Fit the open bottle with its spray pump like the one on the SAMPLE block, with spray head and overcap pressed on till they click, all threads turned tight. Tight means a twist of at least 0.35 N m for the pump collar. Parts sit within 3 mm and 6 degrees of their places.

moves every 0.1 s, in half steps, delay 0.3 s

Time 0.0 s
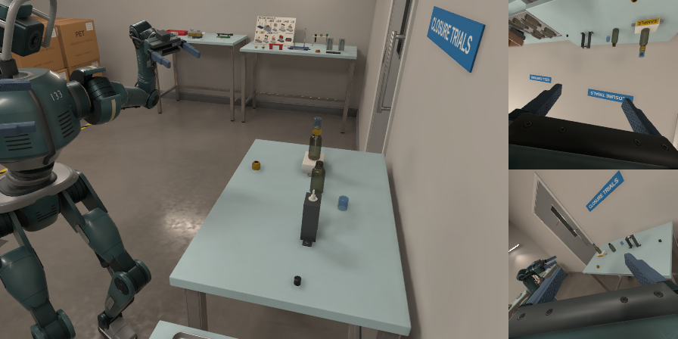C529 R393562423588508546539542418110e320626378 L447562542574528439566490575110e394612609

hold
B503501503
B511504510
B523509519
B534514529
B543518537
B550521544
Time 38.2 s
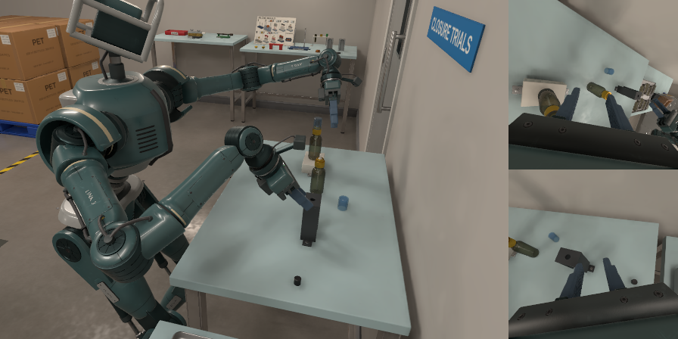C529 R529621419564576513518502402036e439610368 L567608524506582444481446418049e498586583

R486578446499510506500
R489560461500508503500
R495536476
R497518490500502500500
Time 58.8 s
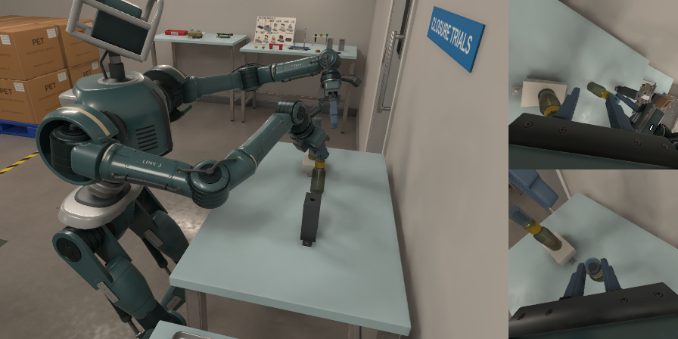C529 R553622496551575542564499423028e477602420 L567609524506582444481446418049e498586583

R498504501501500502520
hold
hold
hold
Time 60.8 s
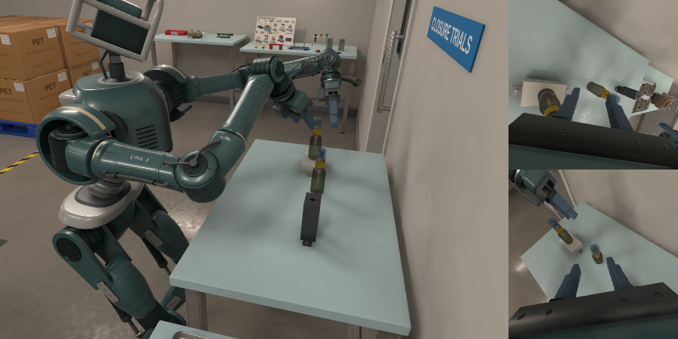C529 R537593483551575542563500422048e474590406 L567609524506582444481446418049e498586583

hold
hold
hold
hold
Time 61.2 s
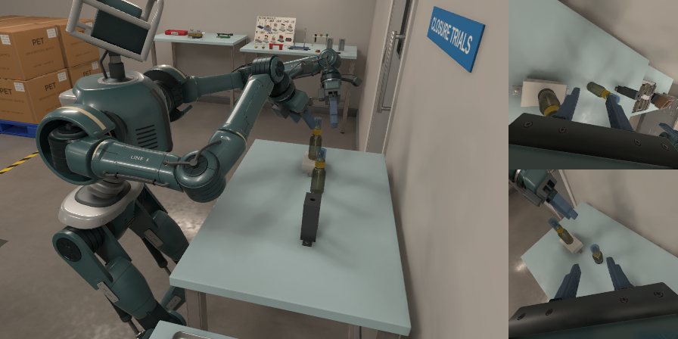C529 R537593483551575542563500422048e475590406 L567609524506582444481446418049e498586583

hold
hold
hold
hold
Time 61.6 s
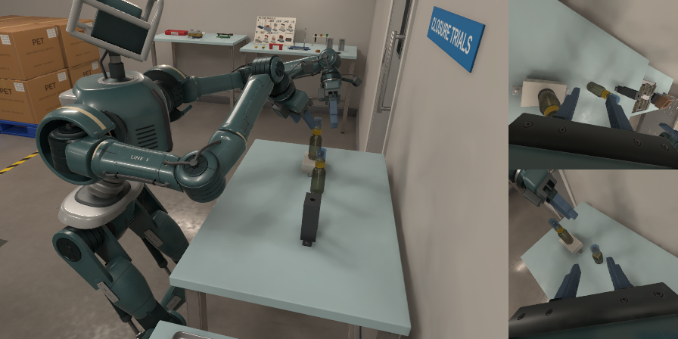C529 R537593483551575542563500422048e475590406 L567609524506582444481446418049e498586583

done
